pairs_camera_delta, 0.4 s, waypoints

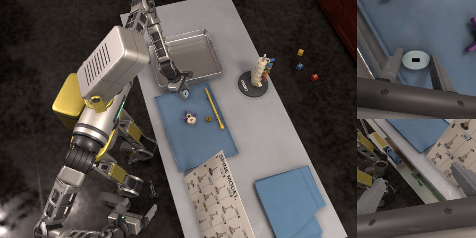R -143 317 1191, 40 -36 84, 92 10 -39, 110. L 35 -133 1658, 41 53 74, -36 84 -40, 44. Base. Camera 1477, 1 -42 -91

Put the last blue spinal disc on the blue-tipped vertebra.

R: position x=+0 y=+0 z=+0 | L: position x=+92 y=-67 z=-84 rotation rx=+0.0 ry=-2.8 rz=-5.7 grip=-10 | base forward=+0 left=+0 turn_left=+0.0
